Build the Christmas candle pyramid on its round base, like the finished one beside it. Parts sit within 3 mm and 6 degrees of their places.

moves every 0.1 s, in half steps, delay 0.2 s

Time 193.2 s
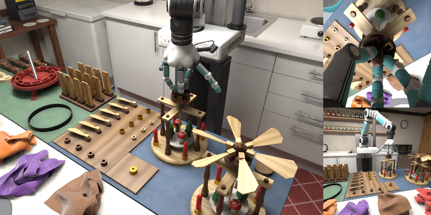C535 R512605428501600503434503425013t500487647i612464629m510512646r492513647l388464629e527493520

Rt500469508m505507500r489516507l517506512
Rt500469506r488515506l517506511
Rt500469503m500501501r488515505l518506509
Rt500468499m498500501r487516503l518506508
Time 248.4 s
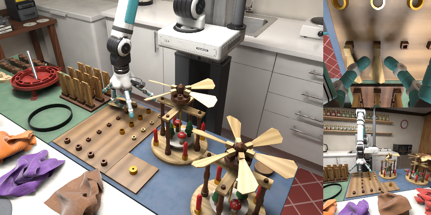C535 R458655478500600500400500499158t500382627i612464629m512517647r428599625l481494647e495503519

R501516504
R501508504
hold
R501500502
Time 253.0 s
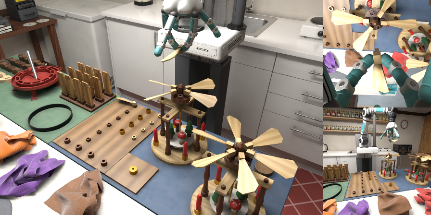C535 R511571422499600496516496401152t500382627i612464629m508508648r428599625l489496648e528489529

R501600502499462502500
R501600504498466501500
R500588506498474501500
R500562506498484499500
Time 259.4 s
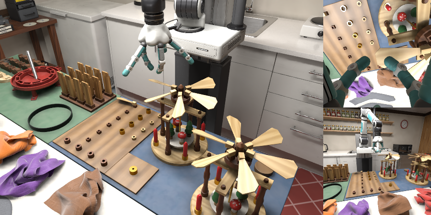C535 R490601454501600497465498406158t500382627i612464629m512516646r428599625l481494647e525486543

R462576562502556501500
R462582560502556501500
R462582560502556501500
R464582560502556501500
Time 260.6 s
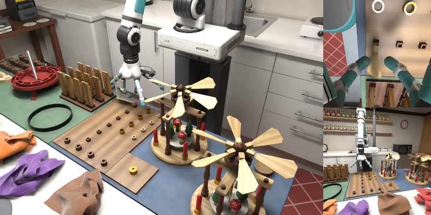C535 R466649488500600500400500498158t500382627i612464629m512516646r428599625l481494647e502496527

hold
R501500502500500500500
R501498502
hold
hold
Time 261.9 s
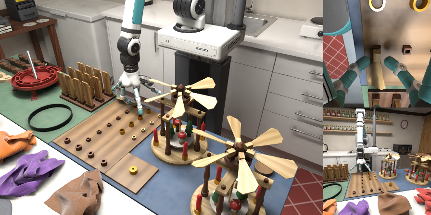C535 R466658489500600500400500499158t500382627i612464629m512516646r428599625l481494647e496501522

hold
hold
Rm495493500l508503500
hold
Rm495493499l508503499
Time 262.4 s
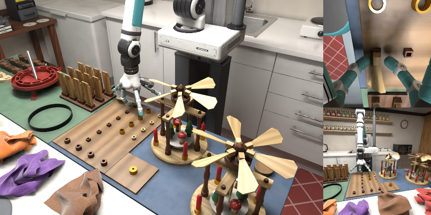C535 R466659489500600500400500499158t500382627i612464629m512516647r428599625l481494647e496501521

Rm497496499
Rm496495499l506502498
Rm495493499l508503498
Rm494493498l510504497
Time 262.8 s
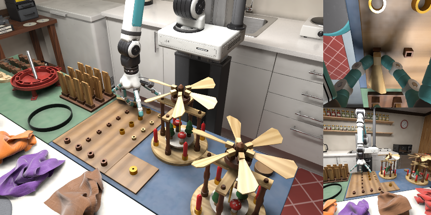C535 R466659489500600500400500499153t500382627i612464629m508511647r428599625l488496647e496501521

Rm492492495l511505495
Rm490491493l512506493
Rm491494493l511507492
hold
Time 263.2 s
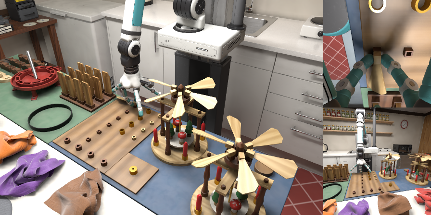C535 R466659489500600500400500499153t500382627i612464629m508509649r428599625l489495649e496501521

hold
hold
hold
R499502502
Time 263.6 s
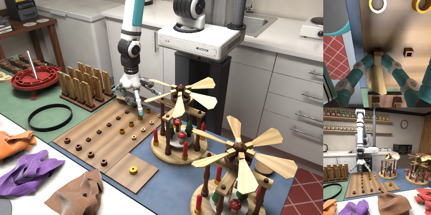C535 R466659489500600500400500499153t500382627i612464629m508510648r428599625l490496648e496501521

hold
hold
R499494502
R500482500500502500500
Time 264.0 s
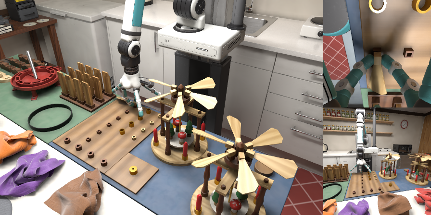C535 R466659489500600500400500499153t500382627i612464629m508510648r428599625l489496648e496501521

R505466497500504500500
R511450491500508500500
R521434479502516501500
R530422467502524501500
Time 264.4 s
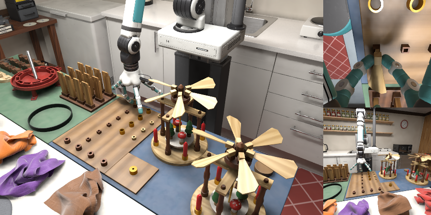C535 R467652487500600500400500502153t500382627i612464629m508510648r428599625l490496647e501497525

R534418460502528501500
R537416457504530499500
R538416455504532499500
R540416455504532499500
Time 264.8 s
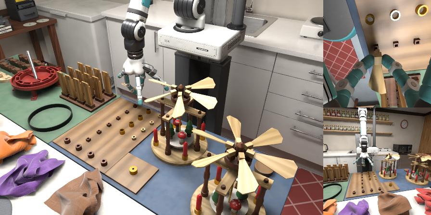C535 R474635479500600503403499522153t500382627i612464629m508510648r428599625l490496647e514490533

R539416457504532499500
R539416457504532501500
R539416457504532501500
R540420455504532501500
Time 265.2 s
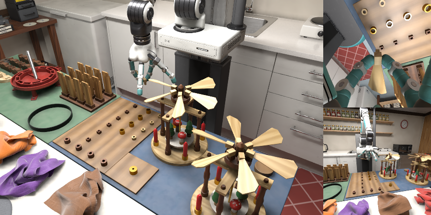C535 R482619470500600506409498542153t500382627i612464629m508510648r428599625l490496647e520488538

R544434448502532501500
R551450440504530501500
R559468434504530501500
R565482427504532501500
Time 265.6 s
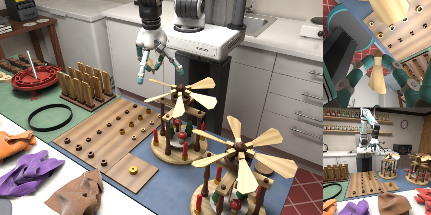C535 R491603458500600508422495563153t500382627i612464629m508510648r428599625l490496647e525487541

R566486423504532501500
R563488426503530503500
R555498439501526502500
R545508452500522500500
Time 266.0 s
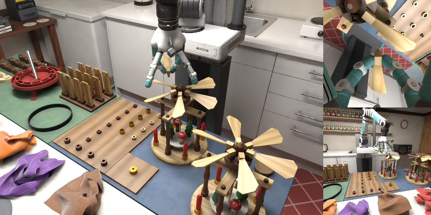C535 R506598440500599512441490580153t500382627i612464629m508510648r428599625l490496647e526490528

R527514472500512500500
R510516493500504500500
R501510502
R501504504
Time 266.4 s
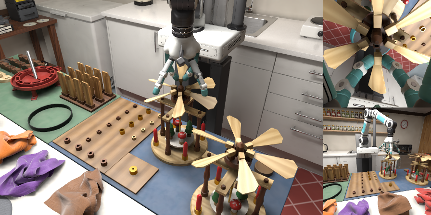C535 R513600432501599513450489586153t500382627i612464629m508510648r428599625l490496647e527493521

hold
hold
hold
R499500504
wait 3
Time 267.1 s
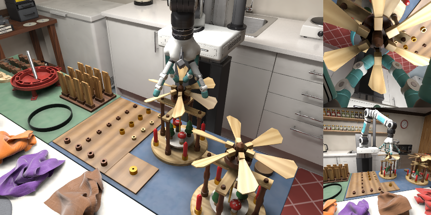C535 R512601432501599513450490586153t500382627i612464629m508510648r428599625l490496647e527493521

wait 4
R503500505499500502500
R503502505499498504500
R503502503500498506500
R503502503501498504500
R503504503
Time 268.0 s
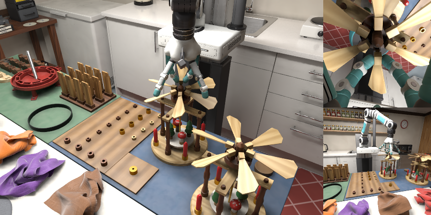C535 R513601432498599513449488585153t500382627i612464629m508510648r428599625l490496647e527493521

R501506504
R500506506
R500506506
R501506504
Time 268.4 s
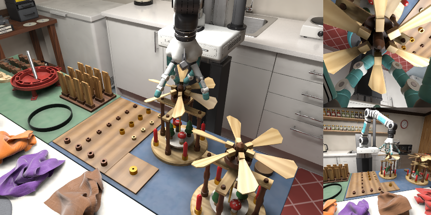C535 R513602432498599513449488585153t500382627i612464629m508510648r428599625l490496647e528493520

hold
hold
hold
hold
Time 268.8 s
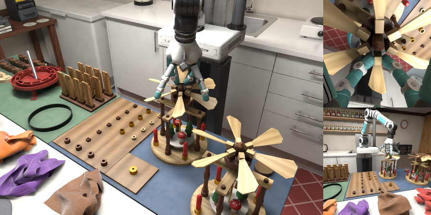C535 R513603432498599513449488585153t500382627i612464629m508510648r428599625l490496647e528493520

hold
R500504506495500503500
R500508506493500504500
R502510509491502504500
R502510509491502502500
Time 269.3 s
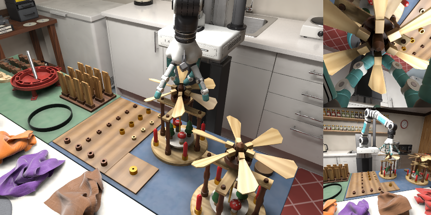C535 R513604432496599511449489585153t500382627i612464629m508510648r428599625l490496647e528493521

R500508508491500502500
R500504506
R501502504
hold
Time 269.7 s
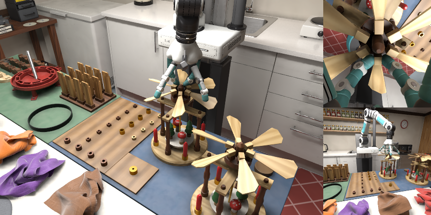C535 R513606433495600505450493586153t500382627i612464629m508510648r428599625l490496647e528492524

hold
hold
Rm503504500l493498500
Rm505507500l492497500
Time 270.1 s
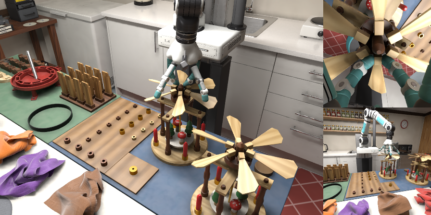C535 R513606433495600505450493586153t500382627i612464629m508510648r428599625l490496647e528492524

Rl492497500
Rl492497500
Rm500501499l496499500
Rl499500500
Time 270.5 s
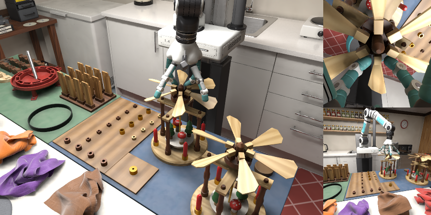C535 R513606433495600505450493586158t500382627i612464629m513516648r428599625l482494647e528492524

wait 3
R501490504
R501478504
R501462502
R501448502
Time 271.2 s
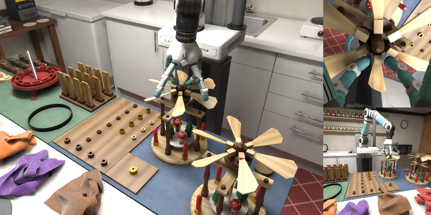C535 R513604433495600505450493586158t500382627i612464629m512516647r428599625l480493647e528491525

R501442504
R501444504
R501458504
R501474504
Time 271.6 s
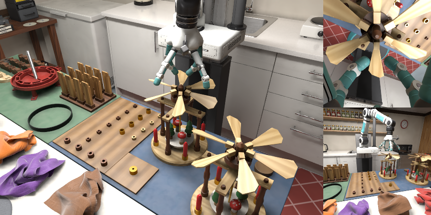C535 R513592433495600505450494586158t500382627i612464629m512516647r428599625l480493647e529489529

R501486504
hold
hold
hold
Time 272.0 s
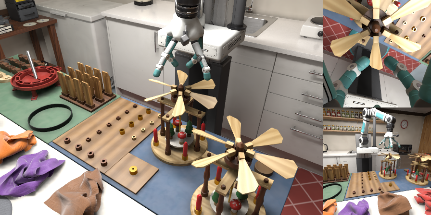C535 R513588433495600505450493586158t500382627i612464629m512516647r428599625l480493647e529489531

R502498513t500526516i463512517m525535502r525466521l460487502
R504494522t500537520i464512517m534547500r524468521l444482500
R508488538t500528515i475508512m532544498l448483498
R510484551t500510505i496501503m520528496r504494503l467489496
R513480558t500497501i506498501m512517497r497503501l481494497
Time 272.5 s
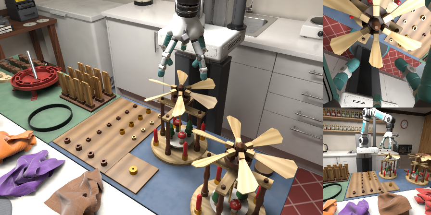C535 R513588435495600505450493586145t500404641i586472644m530542651r445576643l451484651e529488533

R512480560
R513482558t500497500
R512484553
R509488542
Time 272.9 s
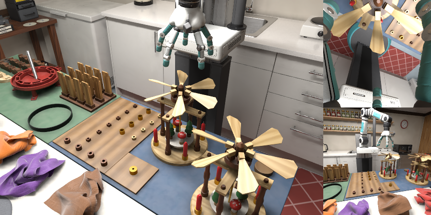C535 R516583447495600504450494586158t500411646i586472646m553572646r447573646l415472646e531485547

R504492528
R502496515
hold
hold
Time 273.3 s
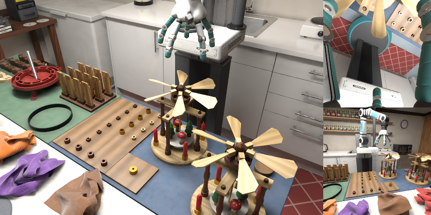C535 R517581454495600504450494586158t500410646i586472647m553573646r447573646l414472646e531485553

Rt500505501i499500499m498498500r502498500l503501500
Rt500514504i489504503m492489504r509488504l513505504
Rt500532507i481506505m488484505r512484505l519506505
Rt500532505i481506504m488484504r512484504l519506504
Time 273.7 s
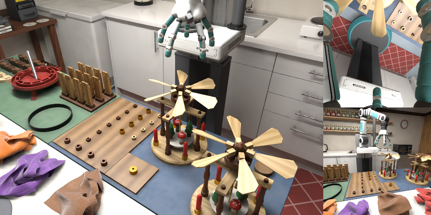C535 R517581455495600505450493586158t500413647i585472647m552571647r448571647l417473647e531485553

Rt500532502i481506503m488483503r512484503l519506503
Rt500532498i481506502m488483501r512484501l519506501
Rt500530495i481506500m488483500r512484500l519506500
Rt500522494i481506499m488484499r512484499l519506499
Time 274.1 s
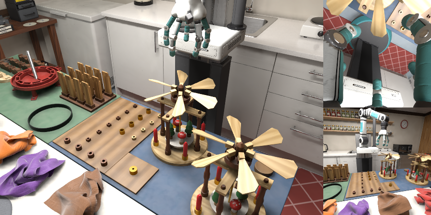C535 R517581455495600505450493586092t500458653i559481652m535549652r465549652l442481652e531485553

Ri481506498m489484498r511484498l518506498
Ri483506497m490486497r510485497l517505497
Ri484505497m491487497r510486497l515505497
Ri486505497m491488497r509488497l514505497
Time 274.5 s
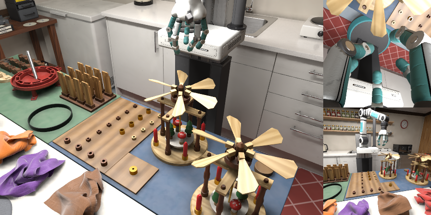C535 R517581455495600505450493586046t500479647i536488650m521529650r478529650l465488650e531485553

R501498504i488504497m493491497r507491497l511504497
R502494501m496494498
R500494494l504501499
R494506471498502499500
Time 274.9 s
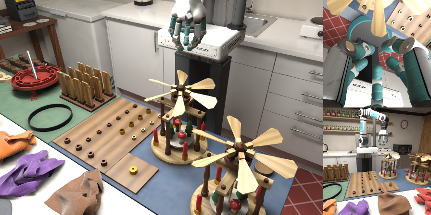C535 R517581455495600505450493586027t500480647i522493647m513518647r487518647l478493647e531485553

R488520447497502497500i499500500
R485536427495502495500
R484548418495502495500
R483554420495502496500
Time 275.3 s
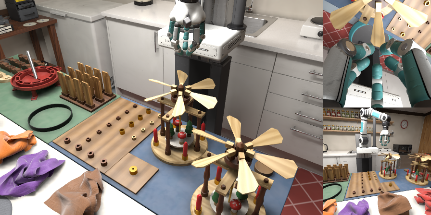C535 R515584443497600503451496587025t500480647i520494647m512517646r488517647l480494646e530486542

R486552434495502496500
R491540458
R495526482
R499512496
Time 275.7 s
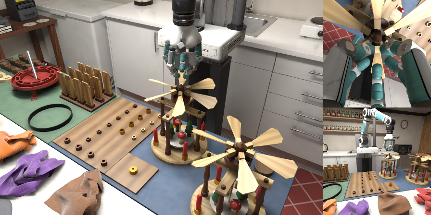C535 R512595428500600501452499588025t500480647i519494647m512517646r488516647l481494646e528491526

hold
hold
R501500504498500499500
hold
hold
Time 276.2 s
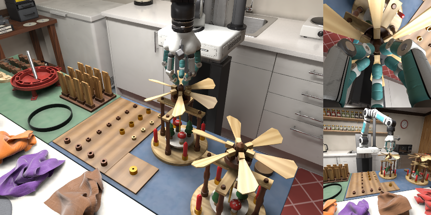C535 R512597427500600501452499588025t500480647i519494647m512517646r488516647l481494646e527491525

hold
R501510502
R501520502
R501522502
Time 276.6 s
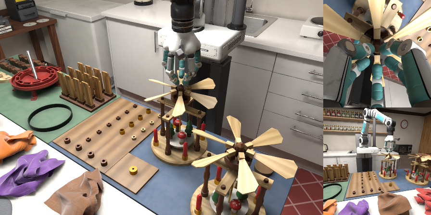C535 R512598427500600500452500588025t500480647i519494647m512517646r488516647l481494646e527491524

R501518502
R499512502
R499508502
R501504504
